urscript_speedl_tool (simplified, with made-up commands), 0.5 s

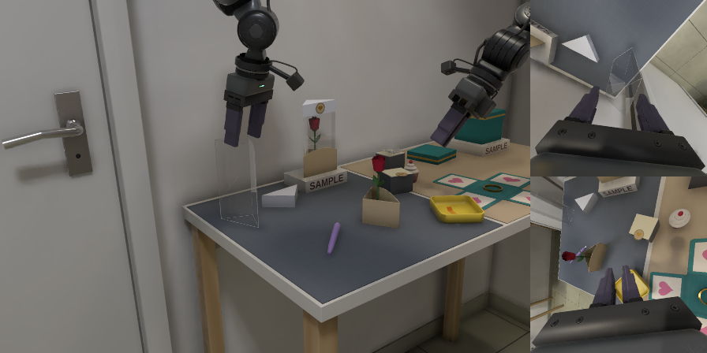R 354 262 985, -57 82 -3, 55 41 73, 16. L -54 224 943, -20 97 13, -56 0 -83, 66. Base. Camera 408, -2 32 95, 100 5 0

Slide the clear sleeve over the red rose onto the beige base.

right: speedl(in_tool([0.000, 0.000, 0.000, 0.00, 0.00, 0.00]), a=5)
right: rq_move(212)
left: speedl(in_tool([-0.001, -0.001, 0.061, 0.00, 0.00, 0.00]), a=5)
left: rq_move(76)
set_base([0.000, 0.000, 0.000])
